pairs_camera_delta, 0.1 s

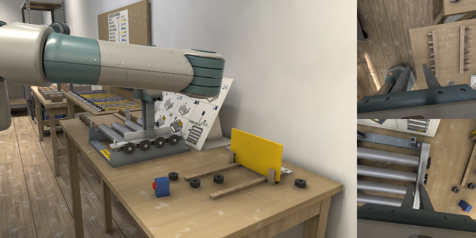R -104 47 974, 0 97 23, 53 20 -83, 19. L -535 -147 1328, 0 97 24, 85 -13 51, 43. Base. Camera 375, 1 -97 -24

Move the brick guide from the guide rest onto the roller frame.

R: position x=+0 y=-13 z=-3 rotation rx=+0.4 ry=+0.5 rz=+0.1 | L: position x=+0 y=+0 z=+0 rotation rx=+0.1 ry=+0.0 rz=+0.1 | base forward=+0 left=+0 turn_left=+0.0
